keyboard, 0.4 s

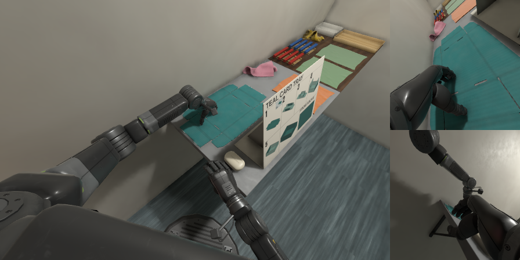R 49 589 235, -34 67 66, -31 -74 59, 30, tips 15 24 124, 21 70 125, 4 70 125, -12 71 122, -28 72 109. L 62 595 527, 1 100 1, -65 2 -76, 86, tips 14 4 125, 21 -96 125, 4 -98 125, -12 -97 122, -27 -93 108. Base. Head 14 52. Camera 1411, 0 80 60, 100 0 0

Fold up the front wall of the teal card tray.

L> a35 f1 s34 x26 thumb 0 -19 1 index 0 9 1 middle 0 4 0
